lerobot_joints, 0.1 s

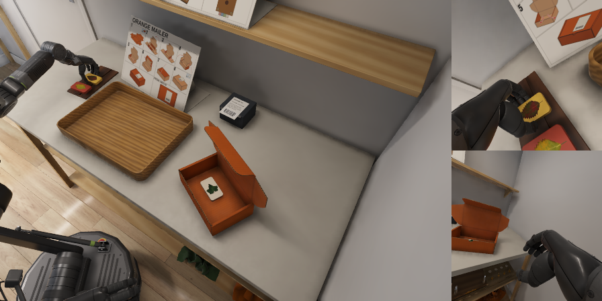R joints 53 76 -72 130 4 -30 97, 457 -199 203, 43 45 -78, 86 6 50, 42, tips 15 19 124, 21 75 125, 4 76 125, -12 76 122, -27 78 109. L joints -32 38 72 74 47 -61 -6, 74 800 29, 0 0 -100, -52 -86 0, 46, tips 15 -13 125, 21 -74 125, 4 -74 125, -13 -73 122, -27 -72 109. Torso joints 307. Base. Camera 678 -361 894, 3 62 -78, 100 -4 1
{"right_j1.pos": 53.3, "right_j2.pos": 75.9, "right_j3.pos": -71.7, "right_j4.pos": 130.0, "right_j5.pos": 3.6, "right_j6.pos": -30.4, "right_j7.pos": 97.1, "right_grip.pos": 43, "right_thumb_x.pos": 15.2, "right_thumb_y.pos": 18.5, "right_thumb_z.pos": 124.2, "right_index_x.pos": 21.2, "right_index_y.pos": 75.0, "right_index_z.pos": 125.2, "right_middle_x.pos": 4.4, "right_middle_y.pos": 75.5, "right_middle_z.pos": 124.9, "right_ring_x.pos": -12.4, "right_ring_y.pos": 75.7, "right_ring_z.pos": 121.6, "right_little_x.pos": -27.4, "right_little_y.pos": 77.7, "right_little_z.pos": 109.0, "left_j1.pos": -31.7, "left_j2.pos": 38.3, "left_j3.pos": 72.4, "left_j4.pos": 73.7, "left_j5.pos": 47.0, "left_j6.pos": -60.7, "left_j7.pos": -6.0, "left_grip.pos": 48, "left_thumb_x.pos": 14.9, "left_thumb_y.pos": -13.3, "left_thumb_z.pos": 124.6, "left_index_x.pos": 20.9, "left_index_y.pos": -74.3, "left_index_z.pos": 125.3, "left_middle_x.pos": 3.9, "left_middle_y.pos": -74.1, "left_middle_z.pos": 125.2, "left_ring_x.pos": -12.9, "left_ring_y.pos": -73.4, "left_ring_z.pos": 121.7, "left_little_x.pos": -27.0, "left_little_y.pos": -72.4, "left_little_z.pos": 109.4, "t1.pos": 306.7, "forward.pos": 0.0, "left.pos": 0.0, "turn_left.pos": 0.0}

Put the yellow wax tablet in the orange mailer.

{"right_j1.pos": 53.3, "right_j2.pos": 76.0, "right_j3.pos": -71.7, "right_j4.pos": 130.0, "right_j5.pos": 3.4, "right_j6.pos": -30.3, "right_j7.pos": 97.3, "right_grip.pos": 44, "right_thumb_x.pos": 15.3, "right_thumb_y.pos": 18.9, "right_thumb_z.pos": 124.5, "right_index_x.pos": 21.2, "right_index_y.pos": 75.0, "right_index_z.pos": 125.2, "right_middle_x.pos": 4.4, "right_middle_y.pos": 75.6, "right_middle_z.pos": 124.9, "right_ring_x.pos": -12.3, "right_ring_y.pos": 75.7, "right_ring_z.pos": 121.6, "right_little_x.pos": -27.5, "right_little_y.pos": 77.8, "right_little_z.pos": 109.0, "left_j1.pos": -32.7, "left_j2.pos": 38.6, "left_j3.pos": 73.6, "left_j4.pos": 75.4, "left_j5.pos": 47.2, "left_j6.pos": -62.5, "left_j7.pos": -5.0, "left_grip.pos": 32, "left_thumb_x.pos": 15.9, "left_thumb_y.pos": -33.3, "left_thumb_z.pos": 121.6, "left_index_x.pos": 20.8, "left_index_y.pos": -64.9, "left_index_z.pos": 123.8, "left_middle_x.pos": 3.9, "left_middle_y.pos": -68.2, "left_middle_z.pos": 124.2, "left_ring_x.pos": -12.7, "left_ring_y.pos": -71.0, "left_ring_z.pos": 121.3, "left_little_x.pos": -27.0, "left_little_y.pos": -69.9, "left_little_z.pos": 109.4, "t1.pos": 306.6, "forward.pos": 0.2, "left.pos": -0.1, "turn_left.pos": 0.0}
